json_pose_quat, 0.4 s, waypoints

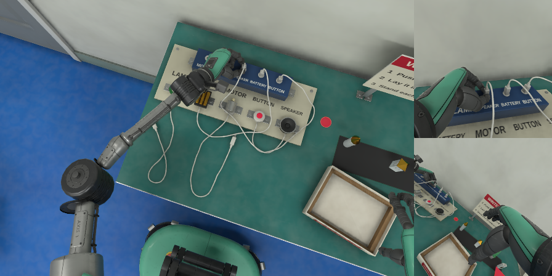R 434 -312 296, 34 6 -94, 92 16 35, 96, tips 15 -12 123, 21 106 124, 4 106 125, -13 107 122, -28 104 102. L 763 82 61, 27 -61 -74, -96 -16 -21, 0, tips 19 -39 123, 16 -59 125, 7 -45 62, -10 -43 56, -22 -42 51. Base. Camera 366 48 994, 17 7 -98, 31 -95 -1
{"right": {"position": [0.434, -0.312, 0.296], "rotation": [0.113, 0.633, 0.754, 0.134], "gripper": 0.096, "thumb": [0.015, -0.012, 0.123], "index": [0.021, 0.106, 0.124], "middle": [0.004, 0.106, 0.125], "ring": [-0.013, 0.107, 0.122], "little": [-0.028, 0.104, 0.102]}, "left": {"position": [0.763, 0.082, 0.061], "rotation": [0.145, 0.688, -0.632, 0.327], "gripper": 0.000, "thumb": [0.019, -0.039, 0.123], "index": [0.016, -0.059, 0.125], "middle": [0.007, -0.045, 0.062], "ring": [-0.010, -0.043, 0.056], "little": [-0.022, -0.042, 0.051]}, "base": [0.000, 0.000, 0.000]}

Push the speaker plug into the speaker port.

{"right": {"position": [0.437, -0.313, 0.295], "rotation": [0.112, 0.633, 0.754, 0.133]}, "left": {"position": [0.763, 0.082, 0.064], "rotation": [0.147, 0.691, -0.633, 0.315], "thumb": [0.019, -0.067, 0.109], "index": [0.022, -0.028, 0.109], "middle": [0.007, -0.044, 0.063], "little": [-0.021, -0.041, 0.052]}}
